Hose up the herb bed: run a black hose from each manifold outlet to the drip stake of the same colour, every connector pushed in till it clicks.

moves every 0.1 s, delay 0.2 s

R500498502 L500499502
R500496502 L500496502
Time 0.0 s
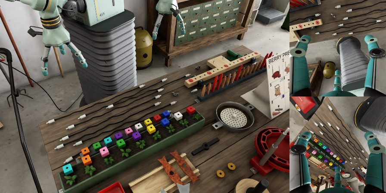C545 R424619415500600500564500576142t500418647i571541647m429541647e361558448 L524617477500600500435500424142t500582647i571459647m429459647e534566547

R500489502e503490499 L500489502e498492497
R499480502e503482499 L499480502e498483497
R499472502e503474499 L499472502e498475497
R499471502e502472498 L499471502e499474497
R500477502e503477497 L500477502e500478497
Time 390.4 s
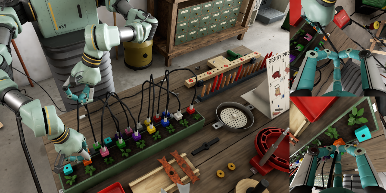C545 R447671346525596510419515557007t500487644i510505643m491507643e378604384 L443632377460588476412455483002t500511633i506495631m493494633e500599450

R500496502
hold
hold
Rt500519489i476487482m523485482
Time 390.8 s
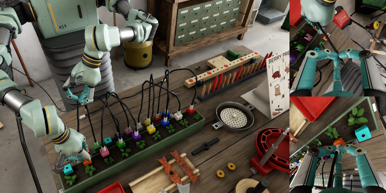C545 R447671346524596511419514557007t500487644i510505643m491507643e378603384 L443632377460588476412455483002t500511633i506495631m493494633e500599450

Rt500507497i491495495m509494495
Rt500499500i501500500m499500500
Rt500498500i502501500m499501500
Rt500497499i502501499m498501499
Rt500497499i503501499m497501499
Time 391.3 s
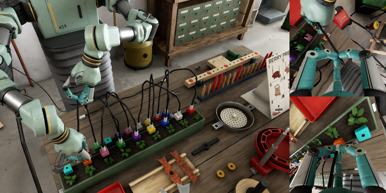C545 R447670346524596511419514557010t500486644i511506644m490508644e378603384 L443632377460588476412455483002t500511633i506495631m493494633e500599451

Rt500494501i507504501m493503501
Rt500494502i507504502m492503502
R499498502t500495502i506504502
R499493502i503502502m496501502
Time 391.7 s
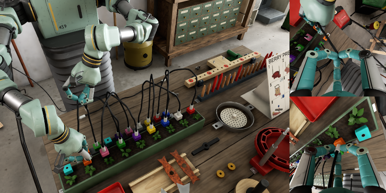C545 R447670346524596511419514557021t500480644i516509644m485510644e378603384 L443632377460588476412455483002t500511633i506495631m493494633e500599450

R497487501t500496501i504502501m496502501
R492478499i503502501
R485471496
R474466492501501501500
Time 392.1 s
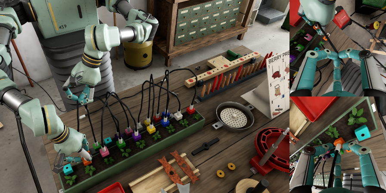C545 R447668345524596511419514557033t500475646i521512646m479513646e377601384 L443632377460588476412455483002t500511633i506495631m493494633e500599450

R464464488502502501500
R456463487503503502500 L499498501501498501500
R450465488504504502500 L499498501502495501500
R445469497505504503500 L497498500505490503500
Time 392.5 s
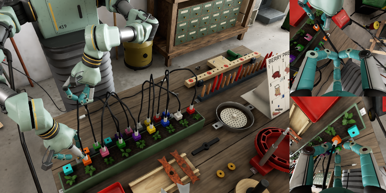C545 R439659342524596511420513558036t500474646i522513647m477513646e370595382 L443632377460588476412455483002t500511633i506495631m493494633e500599450

R441473507505505503500 L496498500507485504500
R440479521505504503500 L495497499508481505500
R440483532504504503500 L495497498509479506500
R441487539504504503500 L495497498510478506500
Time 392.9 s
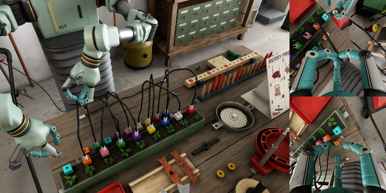C545 R422649341522596515422508562036t500474646i523513647m477513646e355589381 L442632377459588476416454471002t500511633i506495631m493493633e499599450

R442489542504504503500 L495497498510478506500
R446492544505504503500 L494497498510478506500
R450495548505504503500 L494497498510478506500
R458502554506504503500 L494498498510478506500e489505495
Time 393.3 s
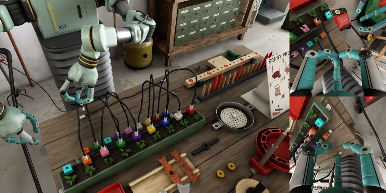C545 R406646350520596517425504566036t500474646i523513647m477513646e338588384 L440632376459588476427453451002t500511633i506495631m493493633e498600449

R466509559506505503500 L495498498510478506500e489505495
R472514563507505504500 L494498499510478506500e489505495
R475516564507506504500 L494497498510478506500e489505496
R478514559506505504500 L495497498510478506500
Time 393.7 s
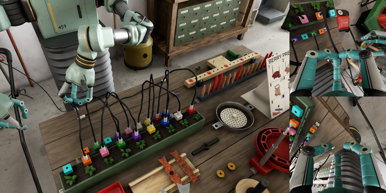C545 R390647368518596522428497570036t500474646i523513647m477513646e317589392 L438631374460588476446456428002t500511633i506496631m494493633e494601447

R482512550505504503500 L495497498509478506500
R488507534504503502500 L495497499508481505500
R493503520 L496498499506485504500
hold
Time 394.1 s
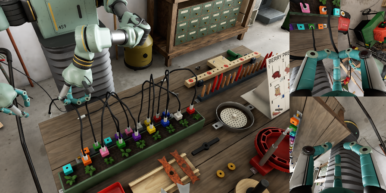C545 R384651384516595527432491573036t500474646i523513647m477513646e309592396 L436631373459588476465461415002t500511633i506496631m494493633e492602446

L500499501502496501500
hold
L500498502
hold
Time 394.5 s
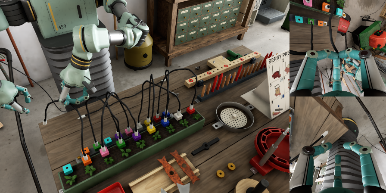C545 R382652389515595529433488574036t500474646i523513647m477513646e307592397 L435631373460588476478465409002t500511633i506496631m494493633e491602446

hold
hold
R501499501
L500498503
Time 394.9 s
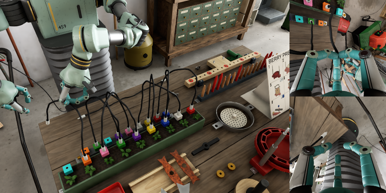C545 R382652389515594529433488574036t500474646i523513647m477513646e307592397 L435631373460588476478465409002t500511633i506496631m494493633e491602446

R502499501
R501499501
hold
hold
